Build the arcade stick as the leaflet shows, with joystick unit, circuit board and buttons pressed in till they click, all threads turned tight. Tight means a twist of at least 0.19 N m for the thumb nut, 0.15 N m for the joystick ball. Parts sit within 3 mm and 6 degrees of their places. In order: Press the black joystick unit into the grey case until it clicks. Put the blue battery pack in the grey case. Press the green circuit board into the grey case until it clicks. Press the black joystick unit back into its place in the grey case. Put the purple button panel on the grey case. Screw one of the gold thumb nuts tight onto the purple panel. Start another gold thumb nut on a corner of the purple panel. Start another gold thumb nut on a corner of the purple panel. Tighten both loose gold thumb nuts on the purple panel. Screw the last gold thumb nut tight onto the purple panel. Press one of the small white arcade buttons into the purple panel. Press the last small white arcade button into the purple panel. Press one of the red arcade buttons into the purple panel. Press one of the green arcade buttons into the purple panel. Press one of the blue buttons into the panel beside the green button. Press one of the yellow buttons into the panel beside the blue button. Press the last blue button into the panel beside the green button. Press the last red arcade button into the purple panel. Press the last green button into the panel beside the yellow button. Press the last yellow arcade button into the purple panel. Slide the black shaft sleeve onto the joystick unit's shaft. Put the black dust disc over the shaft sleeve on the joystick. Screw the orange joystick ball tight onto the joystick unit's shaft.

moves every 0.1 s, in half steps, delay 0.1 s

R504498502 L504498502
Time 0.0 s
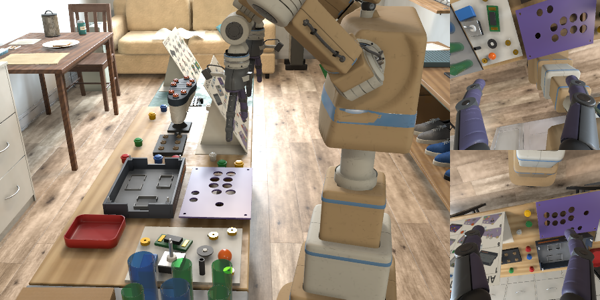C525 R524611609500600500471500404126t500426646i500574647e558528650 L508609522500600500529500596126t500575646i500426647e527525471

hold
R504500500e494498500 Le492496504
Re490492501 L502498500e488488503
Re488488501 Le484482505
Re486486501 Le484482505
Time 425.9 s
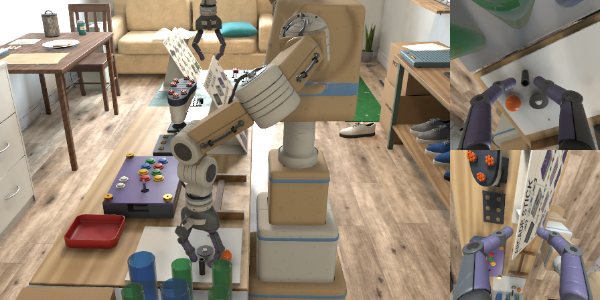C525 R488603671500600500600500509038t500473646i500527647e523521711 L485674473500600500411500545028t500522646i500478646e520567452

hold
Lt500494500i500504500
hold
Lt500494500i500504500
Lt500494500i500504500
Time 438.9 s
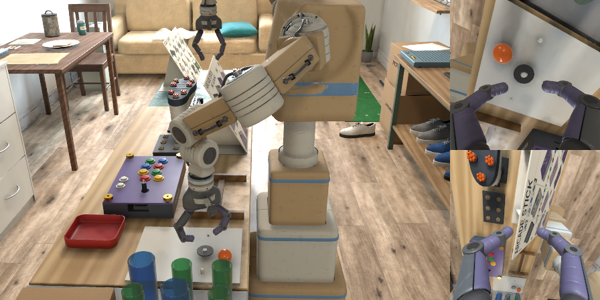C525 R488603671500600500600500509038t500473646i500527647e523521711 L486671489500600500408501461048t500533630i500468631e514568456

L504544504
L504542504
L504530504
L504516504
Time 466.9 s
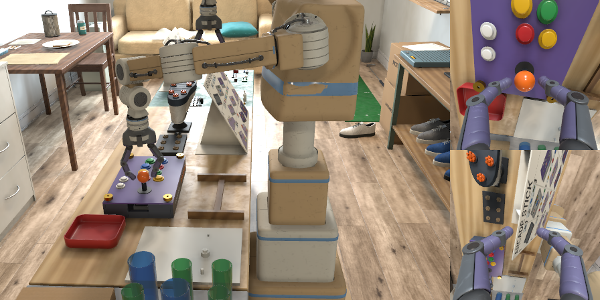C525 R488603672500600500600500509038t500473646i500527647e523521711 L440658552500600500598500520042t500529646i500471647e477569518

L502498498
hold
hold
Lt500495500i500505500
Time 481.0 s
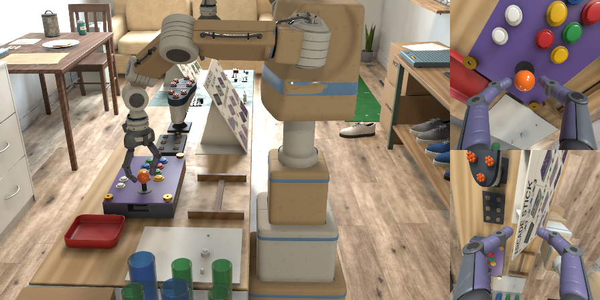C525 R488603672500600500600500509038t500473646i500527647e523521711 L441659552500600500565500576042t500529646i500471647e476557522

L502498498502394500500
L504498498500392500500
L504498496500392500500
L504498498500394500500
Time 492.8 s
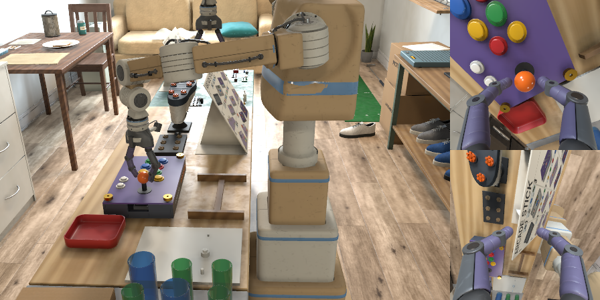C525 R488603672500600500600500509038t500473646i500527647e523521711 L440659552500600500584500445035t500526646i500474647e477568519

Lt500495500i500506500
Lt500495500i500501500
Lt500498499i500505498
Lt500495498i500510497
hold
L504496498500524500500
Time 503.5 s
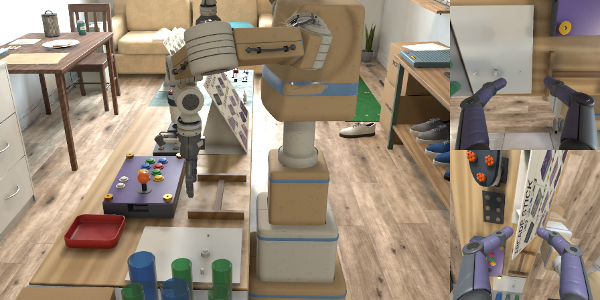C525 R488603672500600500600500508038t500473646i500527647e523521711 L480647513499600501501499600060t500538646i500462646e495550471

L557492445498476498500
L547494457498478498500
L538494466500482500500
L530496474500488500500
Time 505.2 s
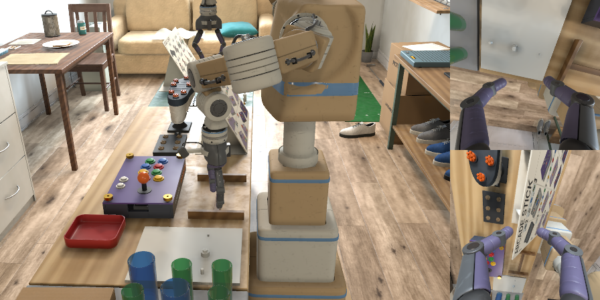C525 R488603672500600500600500508038t500473646i500527647e523521711 L494646499500600500480500598060t500538646i500462646e514553456

hold
hold
hold
hold
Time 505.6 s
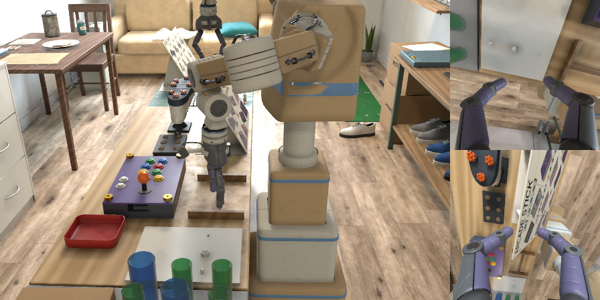C525 R488603672500600500600500509038t500473646i500527647e523521711 L494646499500600500480500598060t500538646i500462646e514553456

done
